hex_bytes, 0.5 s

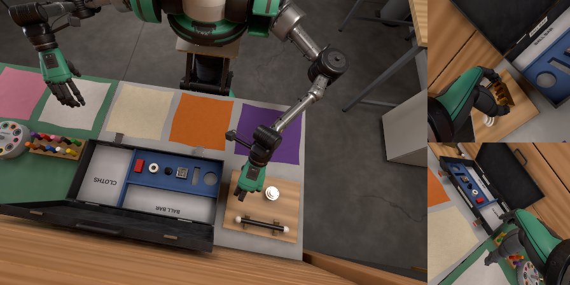R -443 627 425, 0 100 0, 27 0 -96, 96, tips 15 -12 123, 21 106 124, 4 106 125, -13 107 122, -28 104 102. L 111 758 130, 1 100 -1, 34 0 94, 64, tips 15 -6 125, 24 -85 126, 6 -85 125, -10 -42 56, -22 -42 51. Base. Camera 1687, 1 94 35, 100 -1 0

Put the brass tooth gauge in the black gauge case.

800800800800800800000800800800800800800800800800800800800800800800CF87967EC7FE8056717DB800800800800800800800800800800800800800800800800800800
